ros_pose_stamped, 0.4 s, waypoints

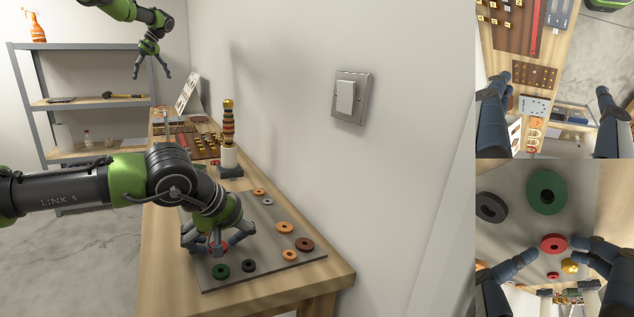R 525 -170 14, 10 36 -93, -97 25 0, 44, tips 0 -31 129, 12 30 131, -12 30 130. L 533 707 297, 0 0 -100, -100 0 0, 126, tips 0 75 145, 12 -74 147, -12 -74 147. Base. Camera 385 -601 383, 37 86 -36, 92 -40 0
right_pose: {position: {x: 0.5253, y: -0.1698, z: 0.0141}, orientation: {x: -0.601, y: 0.776, z: 0.117, w: 0.152}}
right_gripper: {position: 0.0438}
right_thumb: {thumb_x: 0.0000, thumb_y: -0.0312, thumb_z: 0.1295}
right_index: {index_x: 0.0115, index_y: 0.0299, index_z: 0.1305}
right_middle: {middle_x: -0.0115, middle_y: 0.0295, middle_z: 0.1304}
left_pose: {position: {x: 0.5327, y: 0.7067, z: 0.2975}, orientation: {x: 0.707, y: -0.707, z: 0.000, w: 0.002}}
left_gripper: {position: 0.1261}
left_thumb: {thumb_x: 0.0000, thumb_y: 0.0752, thumb_z: 0.1454}
left_index: {index_x: 0.0115, index_y: -0.0741, index_z: 0.1465}
left_middle: {middle_x: -0.0115, middle_y: -0.0741, middle_z: 0.1465}
base: {forward: 0.0000, left: 0.0000, turn_left: 0.000}

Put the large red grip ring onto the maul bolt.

right_pose: {position: {x: 0.5252, y: -0.1699, z: 0.0139}, orientation: {x: -0.601, y: 0.776, z: 0.116, w: 0.152}}
right_gripper: {position: 0.0199}
right_thumb: {thumb_x: 0.0000, thumb_y: -0.0214, thumb_z: 0.1295}
right_index: {index_x: 0.0115, index_y: 0.0204, index_z: 0.1306}
right_middle: {middle_x: -0.0115, middle_y: 0.0200, middle_z: 0.1305}
left_pose: {position: {x: 0.5329, y: 0.7067, z: 0.2976}, orientation: {x: 0.707, y: -0.707, z: 0.000, w: 0.002}}
base: {forward: -0.0002, left: -0.0001, turn_left: 0.000}
